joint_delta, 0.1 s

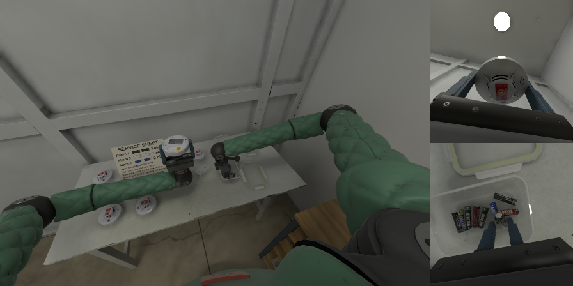R joints 78 48 -111 116 65 -79 -11, 617 -239 35, -1 -21 -98, -100 8 -1, 26. L joints 58 30 -96 110 -124 -100 -84, 569 -2 377, 0 -1 100, 0 -100 -1, 99. Torso joints 753. Base. Head -17 42. Camera 144 -27 758, 70 -22 -68, -29 -96 0

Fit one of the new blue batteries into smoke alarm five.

R503502502505503496500500 L500500500501500500500490 E501500
